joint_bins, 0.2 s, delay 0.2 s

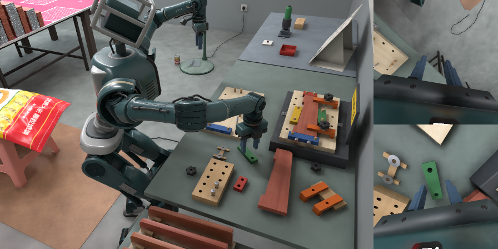R joints 113 40 -124 92 -72 71 -69, 506 -233 819, 1 1 -100, 92 38 1, 45. L joints 131 78 -103 111 -71 112 -134, 350 379 991, 0 0 -100, -17 98 0, 41. Torso joints 254. Base. Camera 264 -1113 1605, 0 80 -60, 100 -3 -3

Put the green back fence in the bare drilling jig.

125 128 127 128 126 125 129 104 128 128 128 128 128 128 128 96 128 128 128 128
